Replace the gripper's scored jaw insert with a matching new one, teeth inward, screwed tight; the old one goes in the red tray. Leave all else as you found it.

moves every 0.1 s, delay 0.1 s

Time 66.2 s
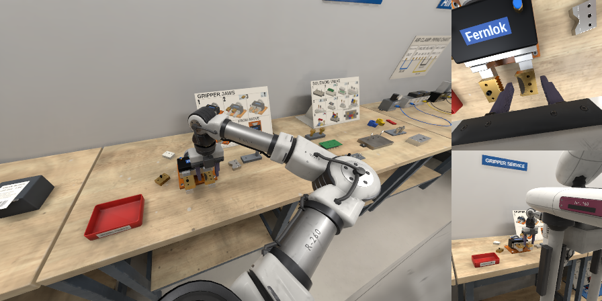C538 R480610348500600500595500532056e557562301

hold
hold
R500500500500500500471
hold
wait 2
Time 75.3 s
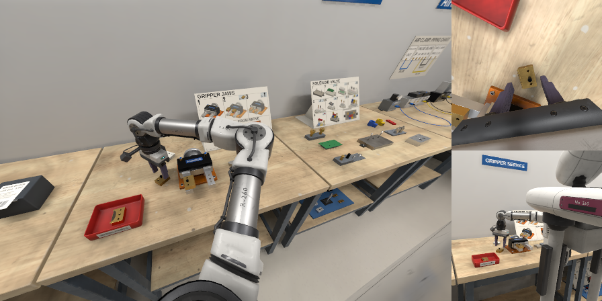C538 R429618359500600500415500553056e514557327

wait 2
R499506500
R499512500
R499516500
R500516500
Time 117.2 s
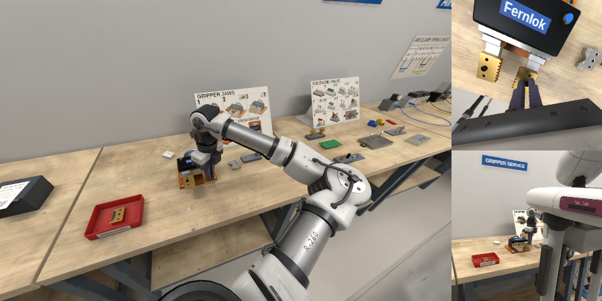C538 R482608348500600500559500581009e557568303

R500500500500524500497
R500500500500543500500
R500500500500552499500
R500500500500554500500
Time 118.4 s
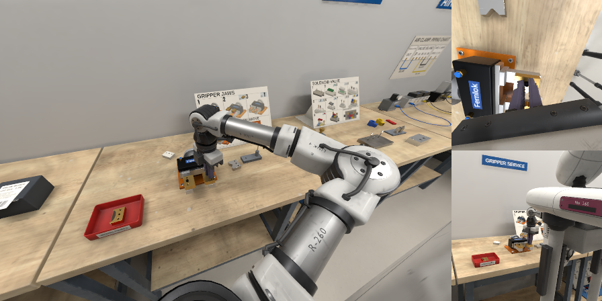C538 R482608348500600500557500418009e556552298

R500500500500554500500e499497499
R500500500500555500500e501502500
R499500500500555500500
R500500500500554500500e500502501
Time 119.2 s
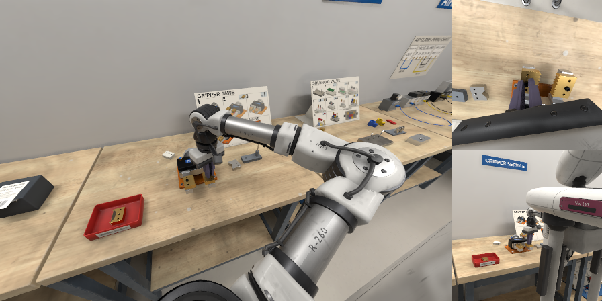C538 R482608348500600500417500444009e556551297

R499500499500554500500e500501501
R499500499500554500500e499498500
R500500500500554500500e500503501
R500500499500555500500e499499500
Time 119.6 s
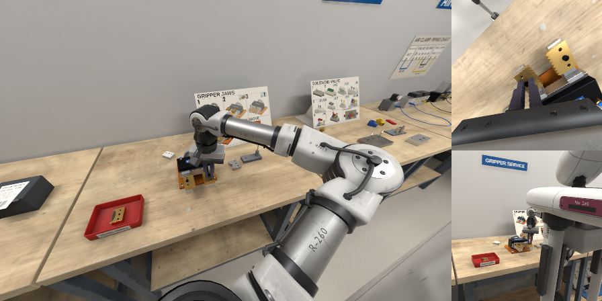C538 R482608348500600500402500519009e556551297

R499500499500555500500e500503502
R499500499500554500500e500501501
R499500499499554500500
R499500500499554500500e499496499
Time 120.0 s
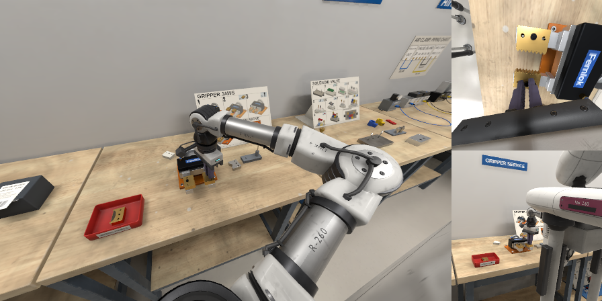C538 R482608348501600500445500583009e556552298

R499500500500554500500e500500500
R499500500500550500500
R499500500500531500500
hold
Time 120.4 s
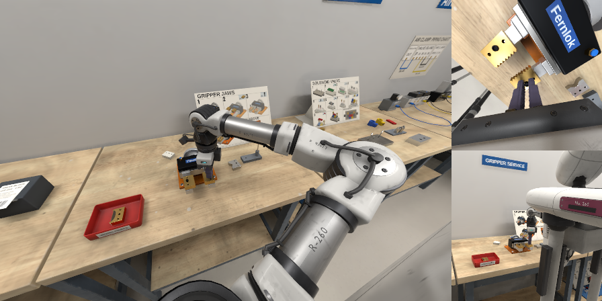C538 R482608348501600500518500598009e555549297

R499500500500501501500
hold
R499500500500500500504
hold
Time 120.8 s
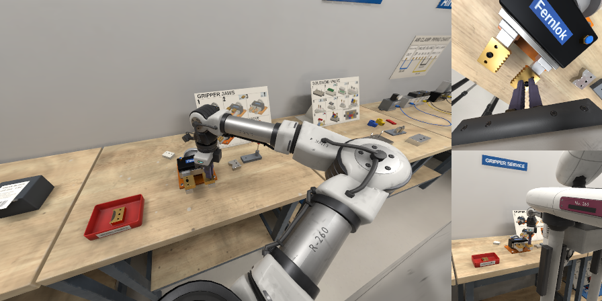C538 R482608348500600500528500596009e555548296

hold
hold
hold
hold
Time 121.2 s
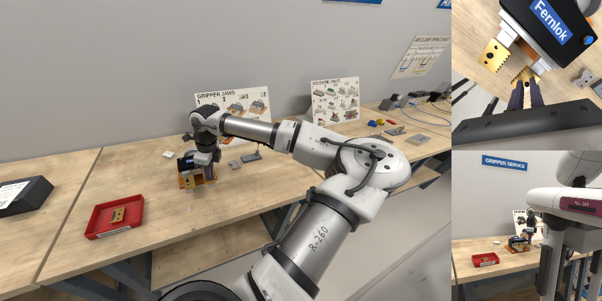C538 R481608348501600500528500596013e555548297

R501500500500494500500
R501500500500476500500
R500500500500457500500
R500500500500448500500e504521507
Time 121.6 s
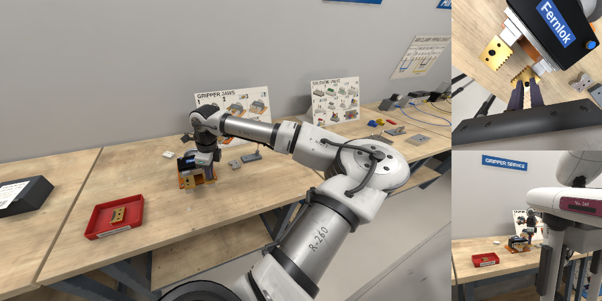C538 R482608348501600500514500599013e555549297

R500500500500447500500
R500500500500447500500
R500500500500446500500
R500500500500446500500
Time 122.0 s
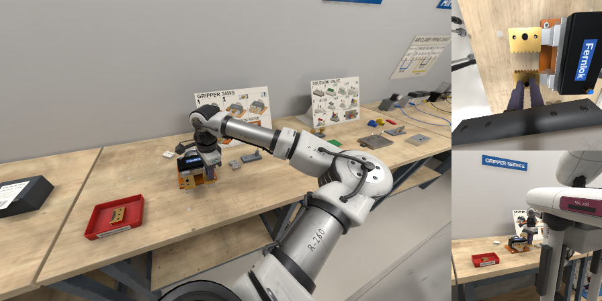C538 R481608348500600500442500581013e557558300

R500500500500447500500
R500500500500447500500
R500500500500447500500e500500500
R500500500500447500500
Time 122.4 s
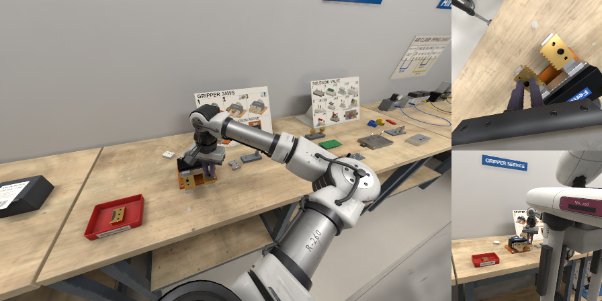C538 R482608348500600500402500517013e557564302

R500500500500447500500e500500500
R500501500500446500500e500497499
R500500500500446500500
R500500500500447500500e500503501
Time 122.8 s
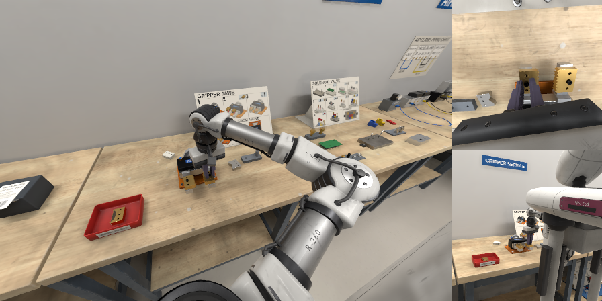C538 R481608348501600500418500443013e557563301

R500500500500447500500e500497499
R500500500500446500500
R500500500500446500500e501503500
R500501500500447500500e500496498
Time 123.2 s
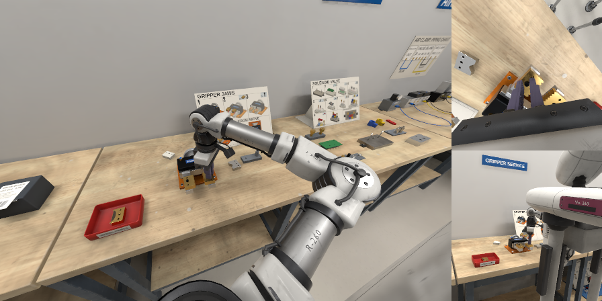C538 R482608348501600500481500402013e557564302

R500500500500447500500
R500500500499447500500e500502501
R500500500499446500500e500496499
R500499500500446500500
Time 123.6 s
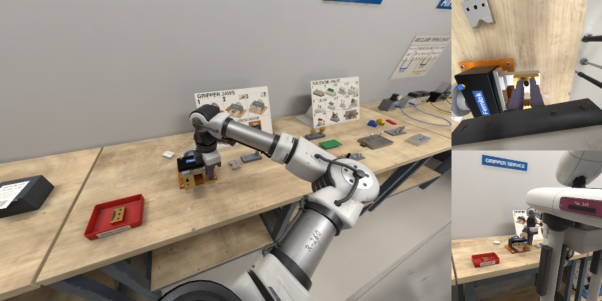C538 R481608348500600500555500416013e557564302

R500500500500452500500
R500500500500471500500
R500500500500489500500
hold
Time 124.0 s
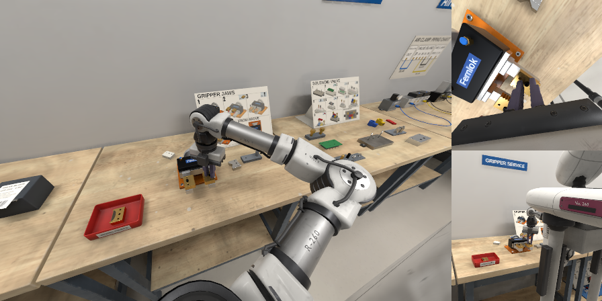C538 R482608348500600500594500466013e557565302

hold
R500500500500500500487
R500500500
hold
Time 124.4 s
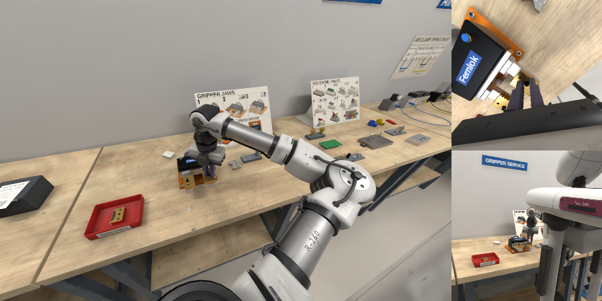C538 R481608348500600500595500468013e557566302

hold
R500500500500505500500
R500500500500524500500
R500500500500543500500
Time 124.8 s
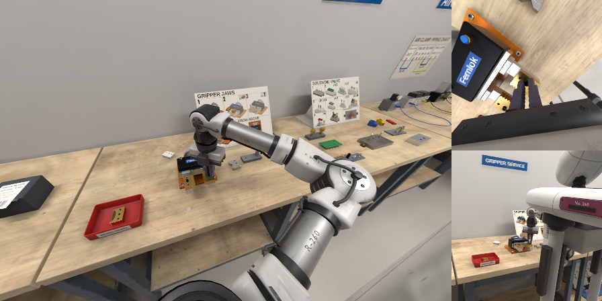C538 R481608348500600500592500462008e557565302

R500500500500552500500
R500500500500553500500
R500500500500553500500
R500500500500553500500
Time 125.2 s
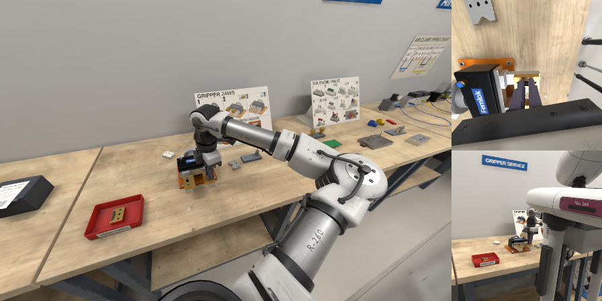C538 R481608348500600500542500409008e557560300

R500500500500554500500
R500500500500554500500
R500500500500553500500e498494499
R500500500500553500500
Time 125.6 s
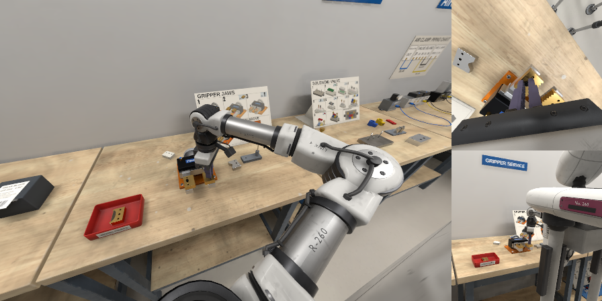C538 R481608348500600500466500406008e556552298

R500500499500553500500e499496499
R500500499500554500500e500502501
R500500499499554500500
R500500499499553500500e500504502
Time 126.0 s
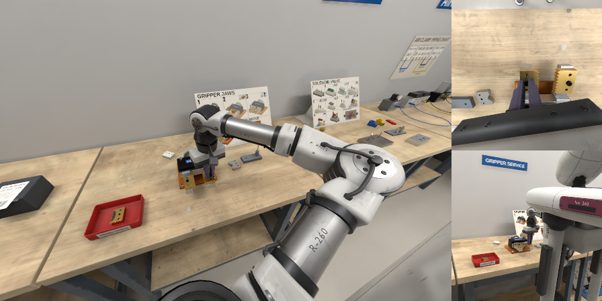C538 R482608348500600500410500456008e556552297

R500500499500553500500
R499500499500553500500e500504502
R499500499499553500500e500503502
R499500499499553500500e500502501
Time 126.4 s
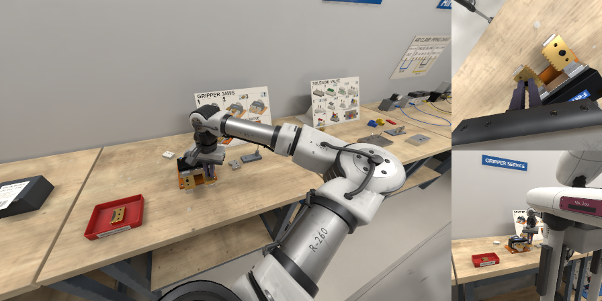C538 R482608348500600500405500532009e556551297

R499500500500554500500e500502501
R500500500500551500500
R500500500500538500500
R500500500500525500500e499496499
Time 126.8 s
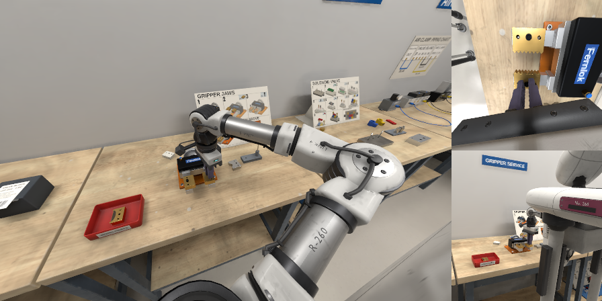C538 R481608348500600500451500587009e556551297

R500500500500519500500e501507503
R500500500500518500500e502512504
R500500500500518500500
R500500500500521500500
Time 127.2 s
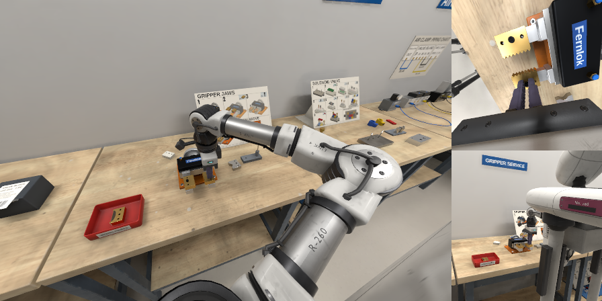C538 R481608348500600500477500597009e556552298

R500500500500533500500
R500500500500541500500e497487496
R500500500500498500500
hold
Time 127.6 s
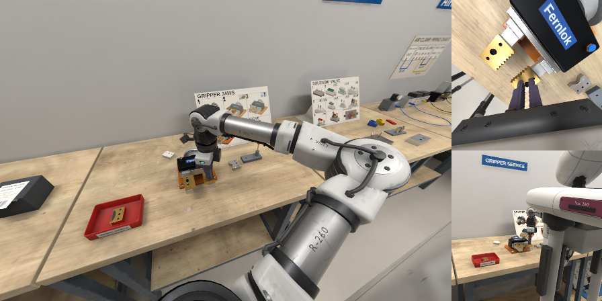C538 R481608348500600500520500598009e555548297

hold
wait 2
R500500500500500500514
R500500500500500500511
hold
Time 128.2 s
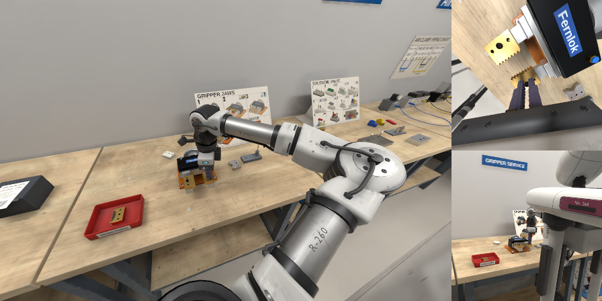C538 R481608348500600500500500600009e556551297

hold
hold
hold
R500492500500500500525
R501484501500498500500
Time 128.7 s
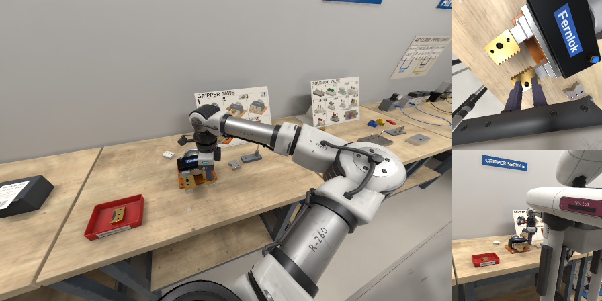C538 R481608348500600500500500600020e556551297

R506477505500489500500
R512476510500478500500
R517482515500468500500
R519490517500462500500
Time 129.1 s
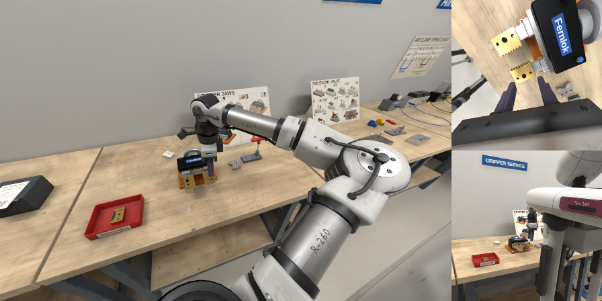C538 R484599350500600500484500599045e556549296

R520495518500460500500
R521496519501460500500
R521496519501459500500
R521497518500459499500e501505501
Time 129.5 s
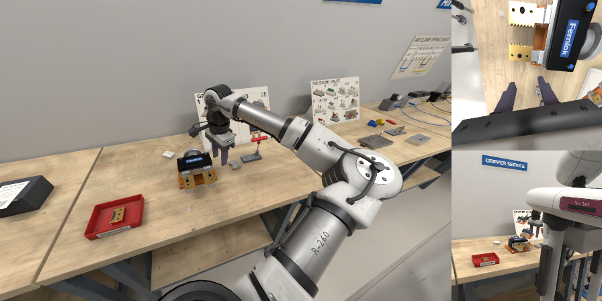C538 R491596357500600500440500580045e557555298

R520497518500459499500e499496499
R520496518501460500500
R521495518501460500500e499500501
R521496519500459500500e498495500
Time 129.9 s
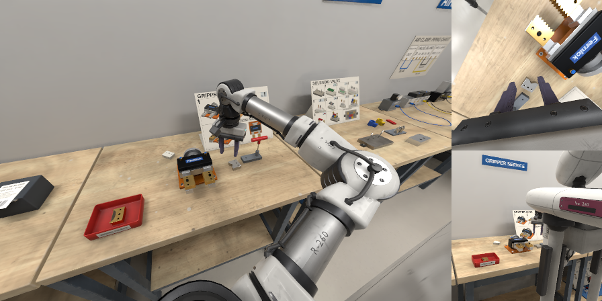C538 R501595365500600500403500526045e558556298

R521496519501459499500e497496502
R520496518501459500500
R520497518501459500500
R521497518500459500500e496495503
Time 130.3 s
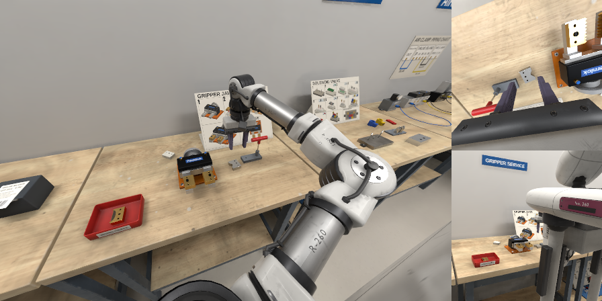C538 R510593373500600500405500467045e557556299

R521497519500459499500e494492503
R522496519501459499500
R523498520501459500500
R524499522501460500500
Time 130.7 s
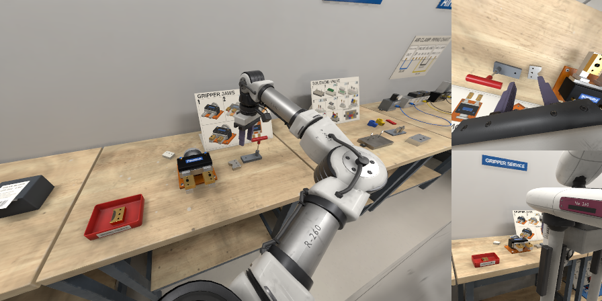C538 R519592381500600500440500420045e554555301

R524500522501460500500
R524501522501460500500
R524502521501463499500
R521502519500468499500
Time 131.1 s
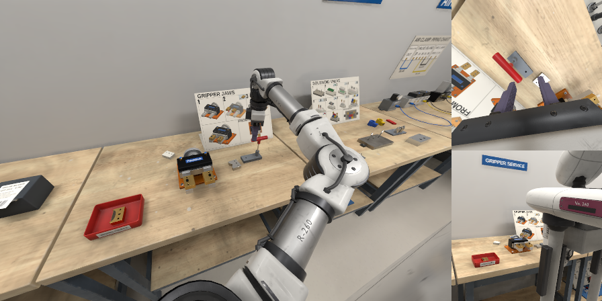C538 R529591390499600500494500400045e551558306

R516501514500476499500
R510501509501484500500
R505501504501492500500
hold
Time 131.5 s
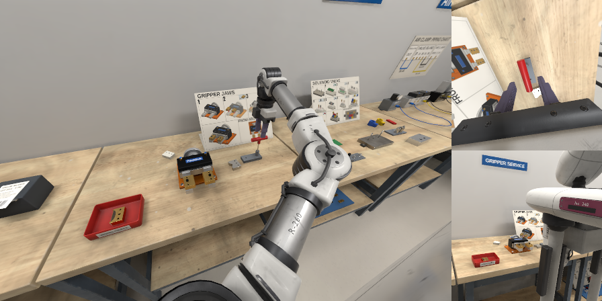C538 R536592396500600500528500404045e547559310

hold
R500505500500501499500
R499512500
R499520501
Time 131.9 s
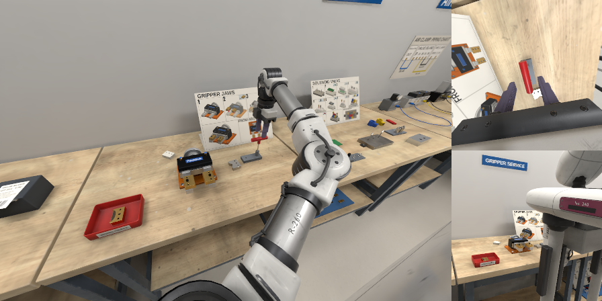C538 R536593396500600500532500405045e547559310

R500524501
R500523500
R500519500
R500514500
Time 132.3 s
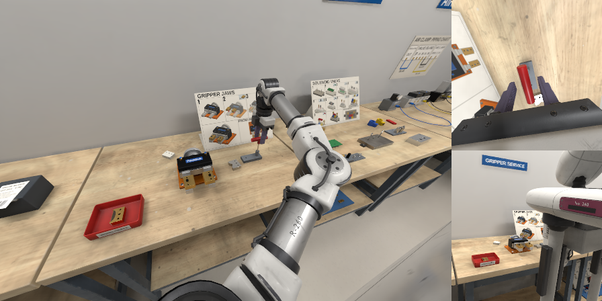C538 R536602396500600500531500405045e549563309

R500511500
R500506500
hold
hold
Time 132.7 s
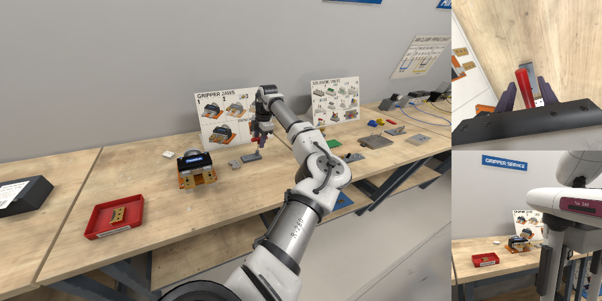C538 R536607396500600500531500405045e550566309

R500500500500500499460
R500500500500500499460
R500500500500500500460
hold
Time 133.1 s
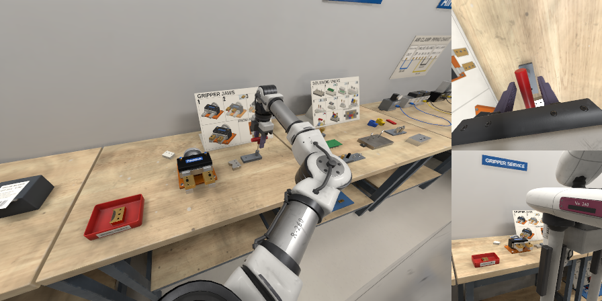C538 R536607396501600500531500405045e550566309

R500500500500500500460
hold
hold
hold
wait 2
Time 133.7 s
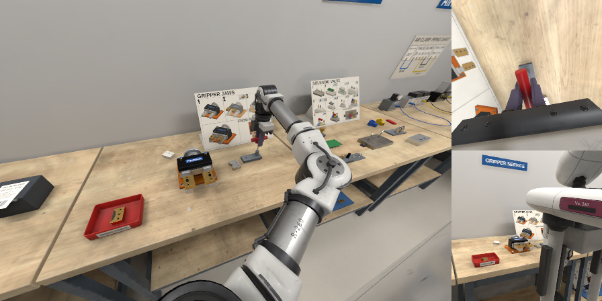C538 R536607396501600500531500405017e550566309

R500491500
R500480500
R500466500
R499457499
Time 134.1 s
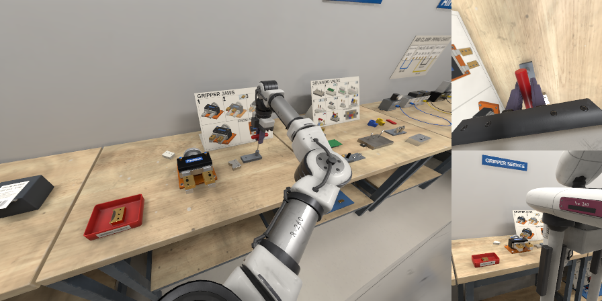C538 R536601396501600500531500405017e550564309

R494451495500497500500
R486452488500494500500
R475465477500488500500
R465480468500484500500
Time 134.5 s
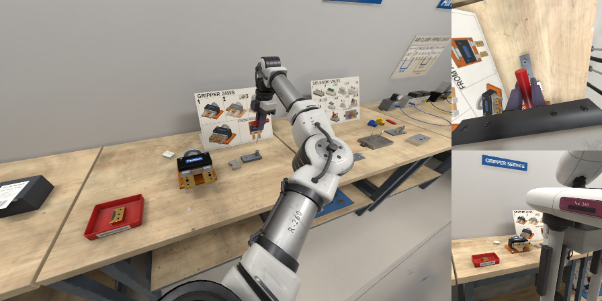C538 R532582393501600501537500407017e546554309

R460491463499481500500e515491481
R457496462499481500500e512488481
R457498461499481501500e510491484
R457499461499480501500
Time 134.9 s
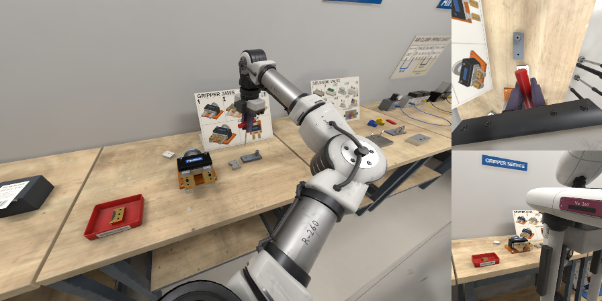C538 R518578380502600501558500418017e551549302

R457499462499480501500
R457499462499480500500
R457499462499480500500
R458500462499481501500
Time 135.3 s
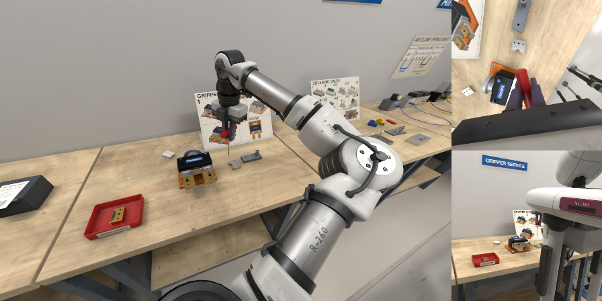C538 R497577362501600501581500441017e554548298

R461506465499482501500
R466512470499484500500
R479516482499490500500
R492516493
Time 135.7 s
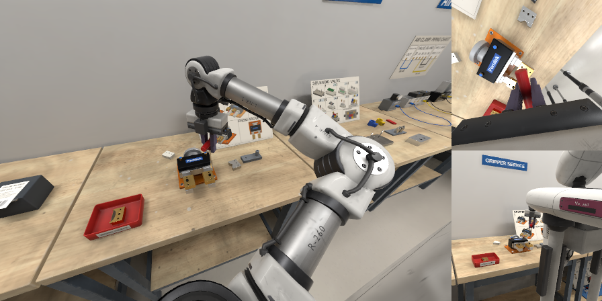C538 R482580349501600501593499462017e553549300

R499510499
R500504500
hold
hold
